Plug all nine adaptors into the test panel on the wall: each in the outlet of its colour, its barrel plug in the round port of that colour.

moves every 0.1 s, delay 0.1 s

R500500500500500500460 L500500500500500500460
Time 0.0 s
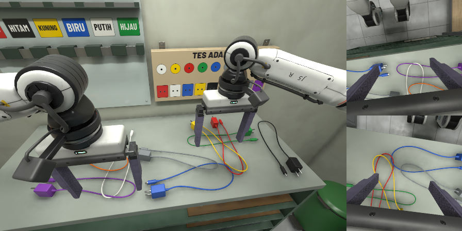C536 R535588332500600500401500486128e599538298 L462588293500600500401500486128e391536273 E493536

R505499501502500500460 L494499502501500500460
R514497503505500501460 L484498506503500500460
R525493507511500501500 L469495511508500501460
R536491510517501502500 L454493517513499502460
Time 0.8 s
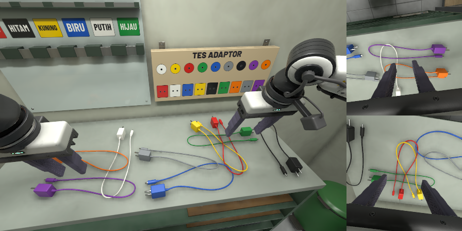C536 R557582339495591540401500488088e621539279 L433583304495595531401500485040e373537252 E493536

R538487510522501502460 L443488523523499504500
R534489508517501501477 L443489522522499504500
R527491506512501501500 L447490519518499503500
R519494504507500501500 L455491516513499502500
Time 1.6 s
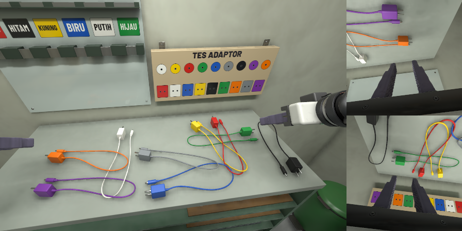C536 R577576344492571570401500489039e636539246 L394576318488571569401500483040e364539208 E493536

L499500501
hold
hold
R500497500 L500497499
R500490500e500491501 L500490500e500491499
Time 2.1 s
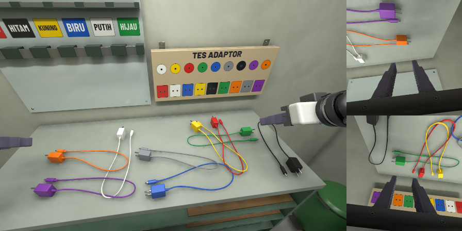C536 R577576344492571570401500489039e636539246 L393576318488571569402500482040e364539208 E493536

R500482500e500482501 L500482500e500482499
R500479500e500478500 L501479500e500478500
R500481500e500479500 L501481500e500479499
R500486500e500483500 L500487500e500483499
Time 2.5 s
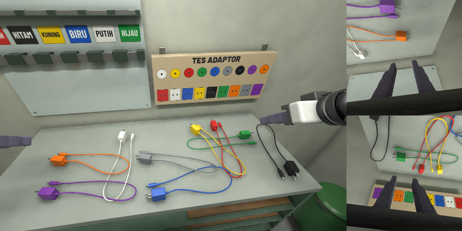C536 R577575344492571570401500489039e636539247 L393575318488571569402500482040e364539208 E493536

L500494500
hold
hold
hold
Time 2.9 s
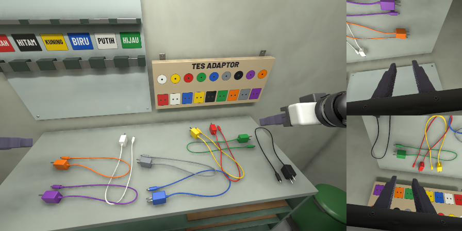C536 R577576344492571570401500489039e636539246 L394576318488571569402500482040e364539208 E493536

hold
B500500502
B503500511
B508500527
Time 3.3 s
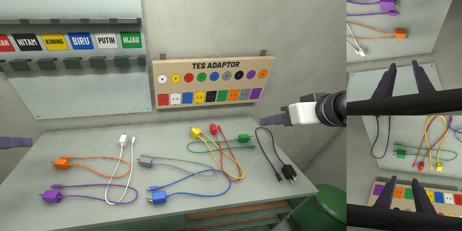C536 R577576344492571570401500489039e636539246 L394576318488571569402500482040e363539208 E493536

R499500501 L498501500 B513501544
R498500502 L498501500 B517501557
B518501562
B517501560
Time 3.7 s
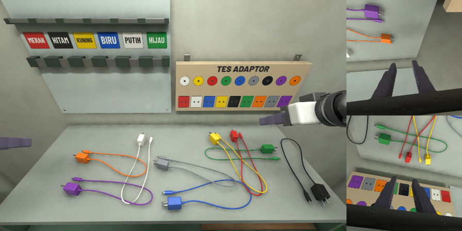C536 R576576345492571570401500489039e637539242 L393576318488571569402500482040e364539210 E493536

B515501552
B511500539
B506500521
R501500498
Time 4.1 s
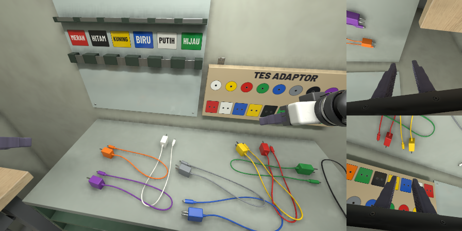C536 R576576345492571570401500489039e637539245 L393576318488571569402500483040e364539208 E493536

R502500498 L501499500
R501500499
hold
hold
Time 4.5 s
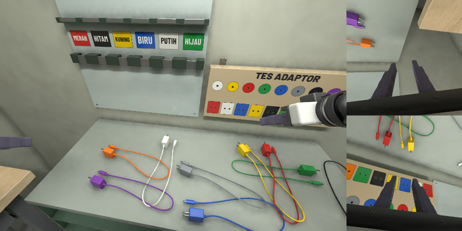C536 R577576344492571570401500489039e636539246 L393576318488571569402500482040e364539208 E493536

hold
E498501
E487510
E471522
E463529
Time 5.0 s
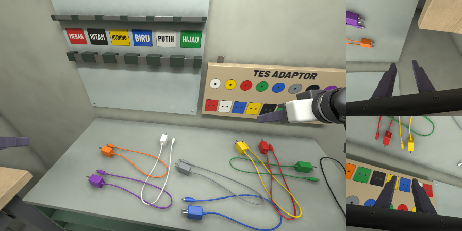C538 R573575347490571570401500486039e636539250 L391575315486571569402500480040e364539204 E491538

E471523
hold
hold
hold
